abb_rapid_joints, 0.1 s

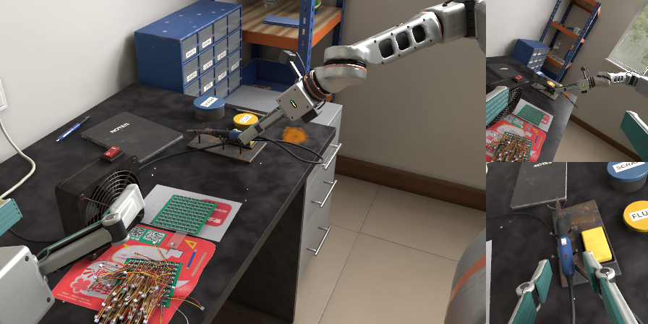R joints 90 71 -94 126 -162 66 58, 631 -346 72, 71 6 -70, -1 -99 -10, 46. L joints 41 59 -13 105 -62 74 -64, 565 256 307, 20 -98 -7, -94 -21 28, 144. Torso joints 191. Camera 220 562 629, 36 -76 -54, -90 -43 1
T_ROB_R: MoveAbsJ [90.3,70.9,-94.2,126.5,-162.4,65.8,58.4], vmax, fine, tool0;
T_ROB_R: g_MoveTo 46.0;
T_ROB_L: MoveAbsJ [40.7,59.1,-12.6,104.9,-62.2,73.8,-64.1], vmax, fine, tool0;
T_ROB_L: g_MoveTo 144.0;
Set_torso [190.8];

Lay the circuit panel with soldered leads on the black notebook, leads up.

T_ROB_R: MoveAbsJ [94.0,73.4,-92.0,130.7,-157.0,68.8,53.3], vmax, fine, tool0;
T_ROB_R: g_MoveTo 49.0;
T_ROB_L: MoveAbsJ [40.7,59.1,-12.7,104.9,-62.2,73.8,-64.1], vmax, fine, tool0;
